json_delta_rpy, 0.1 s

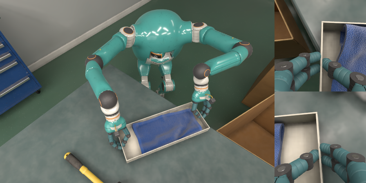R 773 -298 33, 46 13 -88, 24 -97 -2, 0, tips 0 -9 145, 12 6 147, -12 7 146. L 661 106 33, 45 12 -89, 26 -97 0, 0, tips 0 10 145, 12 -6 146, -12 -6 146. Camera 1039 -243 773, -60 5 -80, 9 100 -1

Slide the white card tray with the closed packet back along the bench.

{"right": {"position": {"x": 9.9, "y": 11.5, "z": -0.1}}, "left": {"position": {"x": 9.2, "y": 11.2, "z": -0.1}, "rotation": {"roll": 0.0, "pitch": 0.2, "yaw": 0.4}}}
